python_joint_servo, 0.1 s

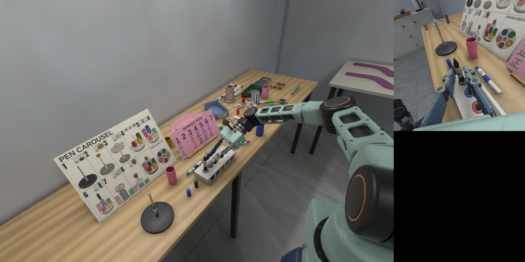R joints 96 98 64 65 -17 69 -111, 436 -354 856, 57 67 -47, 76 -65 1, 23. Torso joints 431. Base. Camera 230 242 1491, 31 -74 -60, -94 -32 -8
arm.servo_j([1.679, 1.702, 1.110, 1.140, -0.303, 1.209, -1.934])
arm.gripper.move(0.023)
torso.move(0.431)
base.move(0.000, 0.000, 0.000)

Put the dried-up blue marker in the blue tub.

arm.servo_j([1.690, 1.685, 1.115, 1.119, -0.296, 1.248, -1.937])
